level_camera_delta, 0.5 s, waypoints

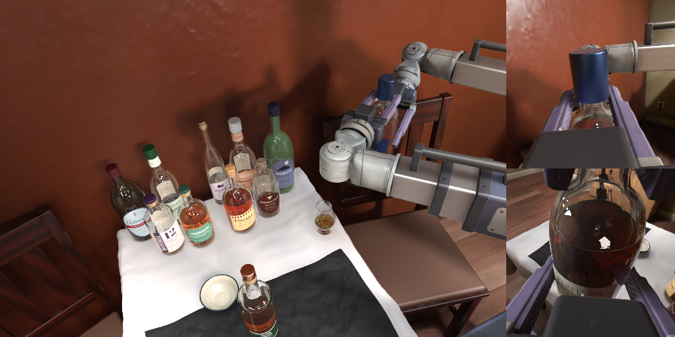R 230 554 668, -52 44 -73, -82 0 58, 71. L 236 451 679, 58 0 81, 81 0 -58, 40. Camera 922, -9 67 73, 99 13 0

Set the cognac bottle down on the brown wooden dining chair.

R500500501500500500490 L501499499500500500510
